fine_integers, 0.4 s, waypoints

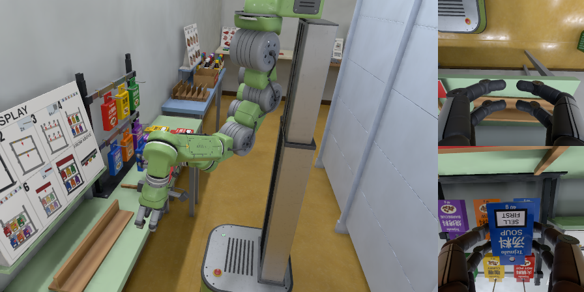R 471 139 127, 100 -2 -3, 2 100 0, 65, tips 18 -40 146, 18 41 147, -18 42 147, -18 -40 147. L 322 482 112, 17 0 -99, 0 100 0, 15, tips 18 15 130, 18 -15 131, -18 -15 131, -18 16 131. Base. Camera 75 1075 698, 9 -88 -47, -99 -14 6
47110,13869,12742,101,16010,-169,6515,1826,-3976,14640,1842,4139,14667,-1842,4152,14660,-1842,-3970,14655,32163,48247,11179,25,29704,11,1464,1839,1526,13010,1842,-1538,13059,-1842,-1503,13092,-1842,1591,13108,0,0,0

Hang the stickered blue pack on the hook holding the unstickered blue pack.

49297,18091,12573,-65,15722,-102,5048,1826,-2609,14440,1842,2086,14368,-1842,2097,14359,-1842,-1903,14347,32190,48269,11147,29,29701,0,1416,1839,1521,13010,1842,-1547,13052,-1842,-1513,13085,-1842,1554,13099,2,-5,0
